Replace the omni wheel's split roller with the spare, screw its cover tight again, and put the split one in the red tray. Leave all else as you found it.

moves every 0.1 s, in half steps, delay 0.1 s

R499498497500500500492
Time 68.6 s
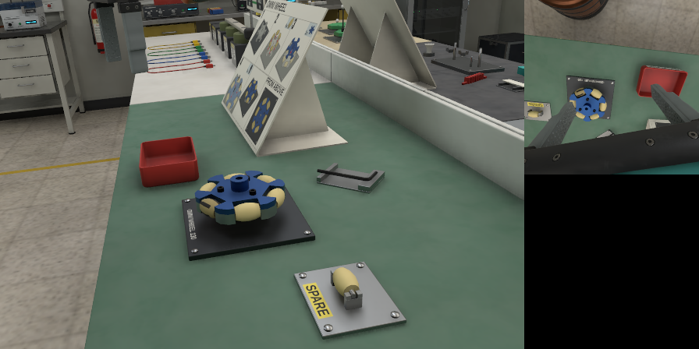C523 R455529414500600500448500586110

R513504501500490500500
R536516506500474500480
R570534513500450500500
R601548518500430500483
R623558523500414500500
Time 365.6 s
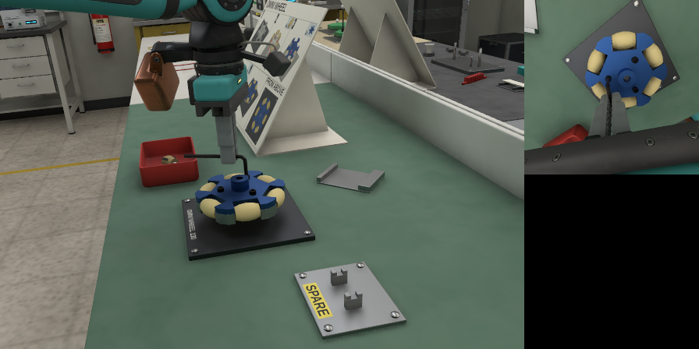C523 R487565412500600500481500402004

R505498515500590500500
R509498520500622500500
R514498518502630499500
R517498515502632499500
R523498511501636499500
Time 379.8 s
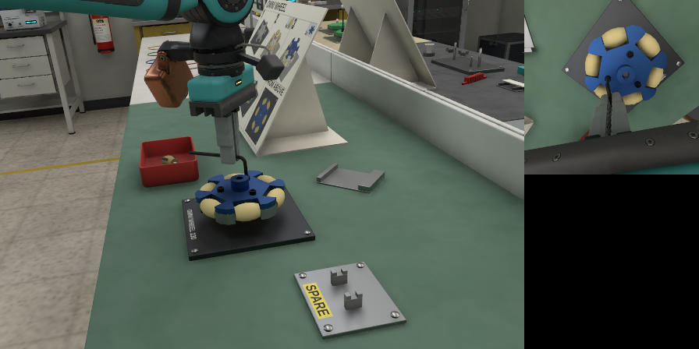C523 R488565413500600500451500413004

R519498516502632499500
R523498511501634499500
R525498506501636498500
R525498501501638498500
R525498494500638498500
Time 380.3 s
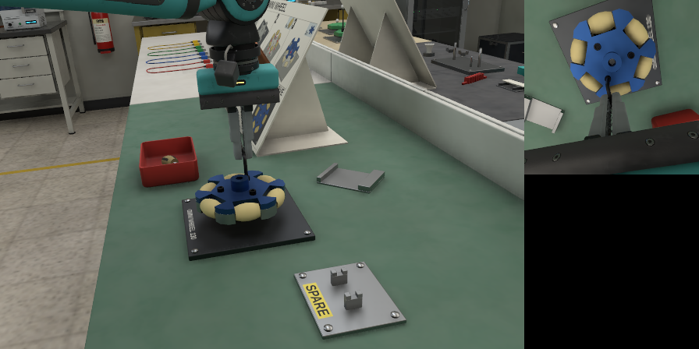C523 R493565417499600500400499496004

R523498488500638498500
R522498483500638500500
R517498477500638500500
R515500474498638501500
R508500473497638500500
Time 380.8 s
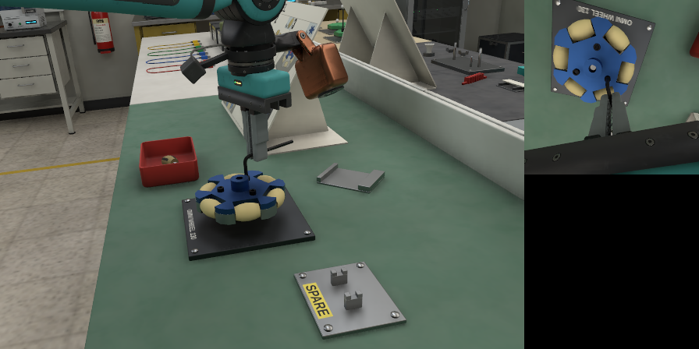C523 R498565414500600501447499585004

R503500470497638501500
R495498470498638500500
R491498472498638500500
R485498474498636500500
R483500479499632503500
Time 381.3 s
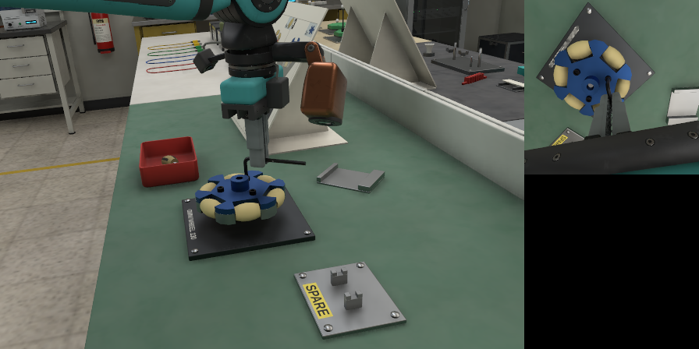C523 R498565408500600501538499592004

R476498483498632501500
R474498486499632501500
R472498492499632502500
R474500496501630503500
R473500502502630502500
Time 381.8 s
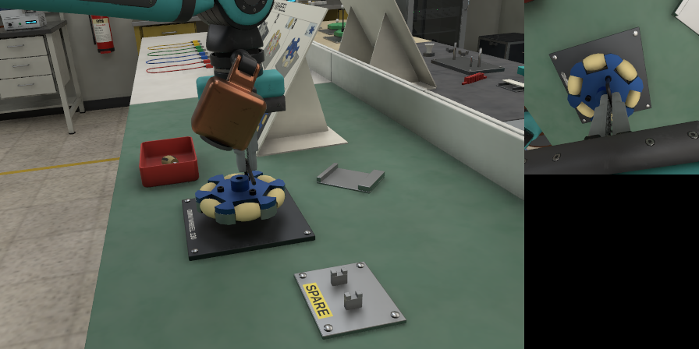C523 R493565405501600500600499506004

R474498507500632502500
R478498509500618502500
R485498507501578502500
R492498503501536502500
hold
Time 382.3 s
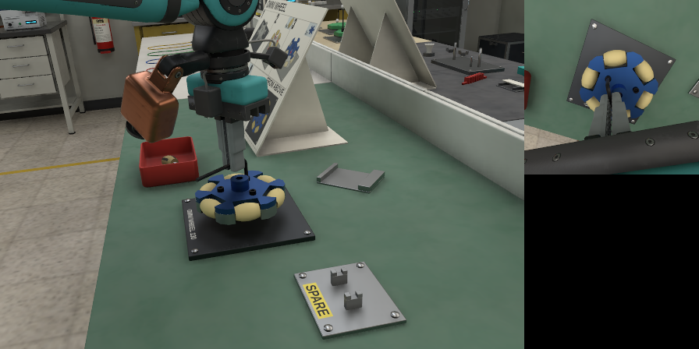C523 R489566407500600500572500431004

R497498500500502500500
hold
hold
R500492497500484500500
R503486494500464500500
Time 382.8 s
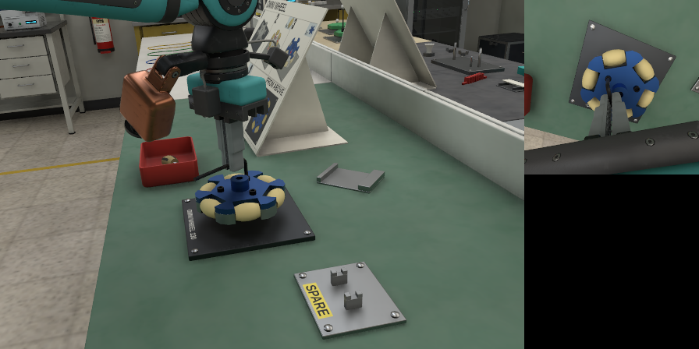C523 R489566407500600500571500430004

R510484490500428500500
R518490490500396500500
R523496492500376500500
R524498496499370498500
R525496501500368498500
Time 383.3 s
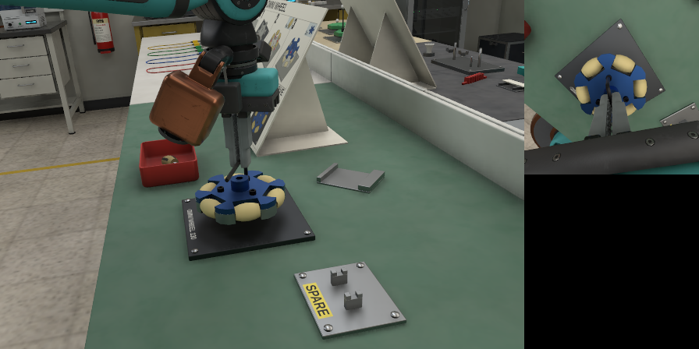C523 R492564405499600500599501488004

R522496506500368498500
R521498510500366498500
R518498514501366498500
R515496517501372498500
R511498517500392500500
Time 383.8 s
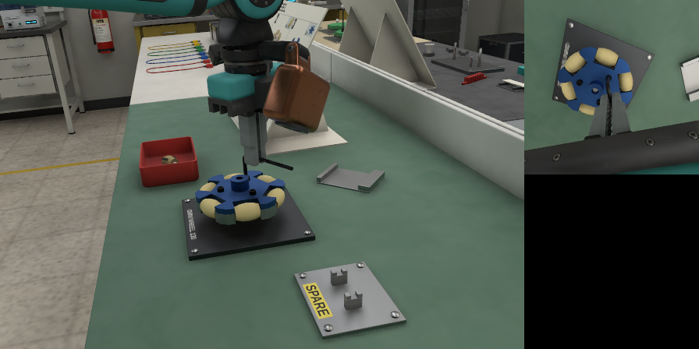C523 R497564407500600500562500578004

R504500514500416500500
R502502510500444500500
R499502504502468499500
R500506500502492500500
R497508496502504500500
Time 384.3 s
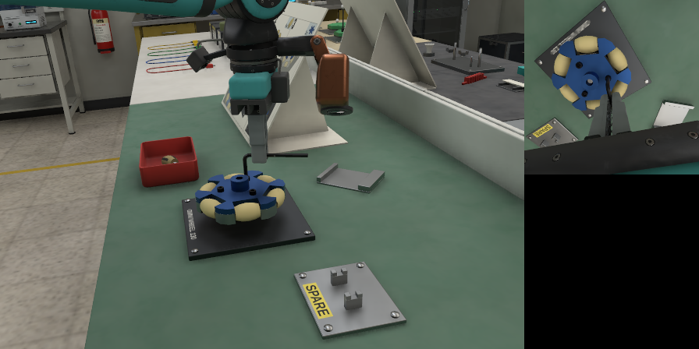C523 R499565410500600500516500599004

R497506496500508500500
R498504498
hold
R498500500500500500500
hold
R497500496500512500500
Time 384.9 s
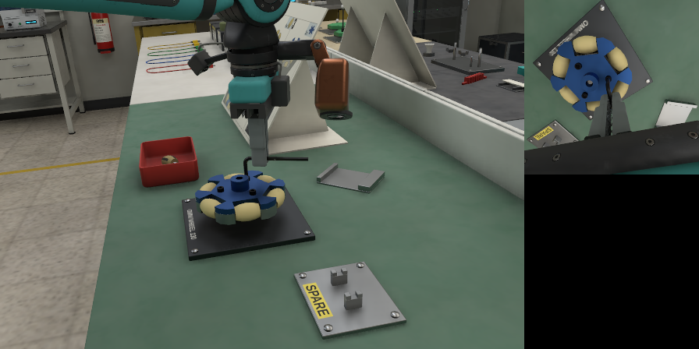C523 R499566410500600500519500598004

R496500491500546500500
R492498483500582500500
R488498480500604500500
R483498481500612500500
R480498484498612501500
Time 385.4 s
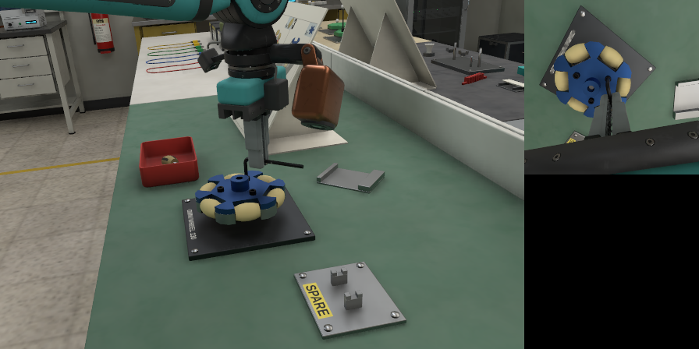C523 R498566408500600501555499583004

R478498488499612501500
R477500490500610503500
R479498494501602503500
R480498498501586503500
R484498500500566502500
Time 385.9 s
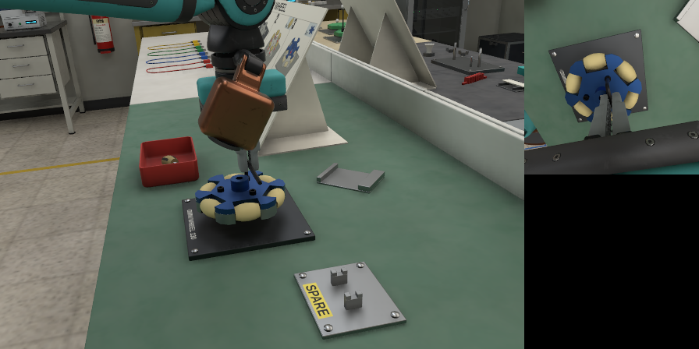C523 R494566405501600500599499515004

R488498500500540502500
hold
hold
hold
R500498500500480502500
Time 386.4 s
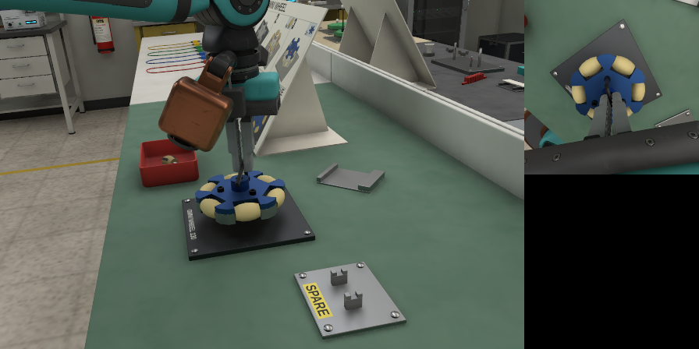C523 R493566405501600500599499486005

R504496499500460502500
R504490500500458500500
R504482500502468500500
R506468502502464498500
R516460507502446500500
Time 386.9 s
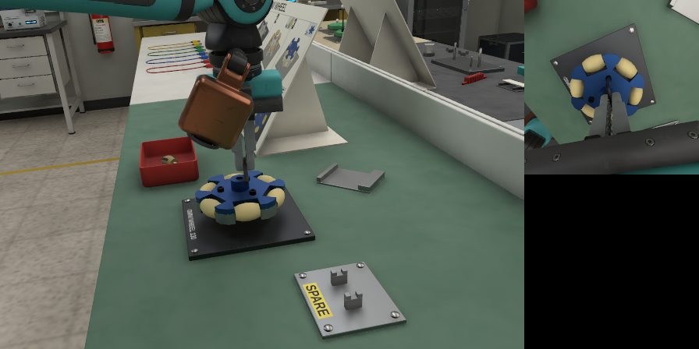C523 R493565405500600500600500507004

R530464516500414500500
R546474524500388500500
R553486530501370498500
R556490531501366498500
R555492531500364497500
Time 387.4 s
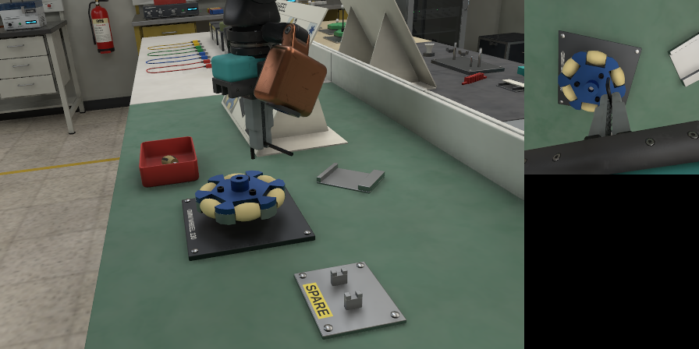C523 R501558409499600500574500567004

R557494530500366497500
R556496532501364497500
R558498530502364500500
R556498531500364500500
R557500530498366498500
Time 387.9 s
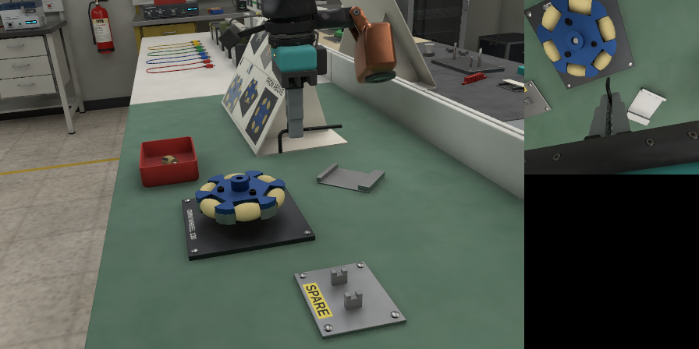C523 R513558416500600500481500598004

R557500529494370493500
R558500526490374483500
R558504525486378471500
R556506528489382462500
R555512529495384457500
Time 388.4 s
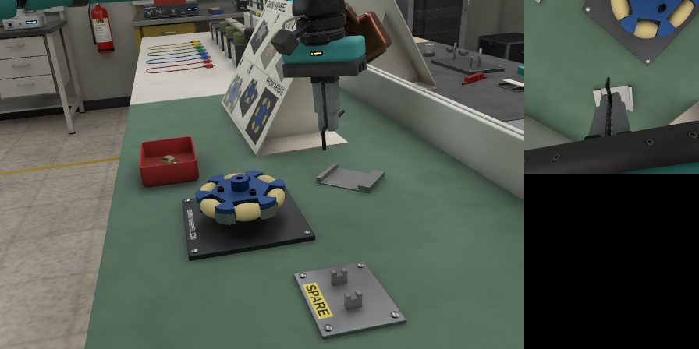C523 R526558422509600497408509538004

R552516530502386454500
R545522528508390458500
R535526527515398462500
R524530524519406466500
R514530518523414471500
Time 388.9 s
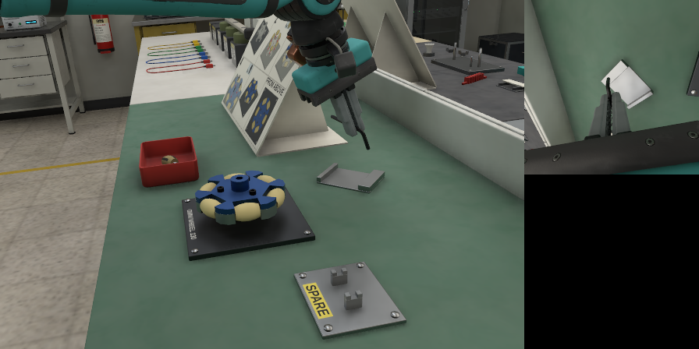C523 R537563429535592518418539459004

R505528513523422477500
R502522507518444484500
R500512503511470491500
hold
hold
